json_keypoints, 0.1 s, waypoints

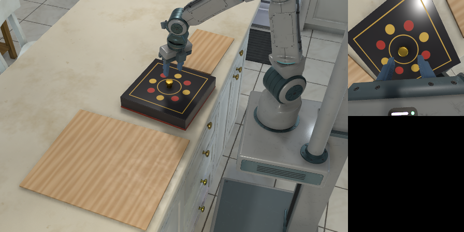R 456 -22 137, 13 -10 -99, -65 -76 -1, 50. Base. Camera 143 1175 1096, 18 -70 -69, -97 -25 0
{"arm": {"points": [440.4, -9.9, 255.2, 479.3, 4.3, 137.3, 433.5, -48.8, 136.6]}, "base": [0.0, 0.0, 0.000]}

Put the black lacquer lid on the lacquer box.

{"arm": {"points": [437.6, -10.2, 278.9, 470.8, 8.1, 159.8, 425.1, -45.0, 159.5]}, "base": [0.1, 0.0, -0.001]}
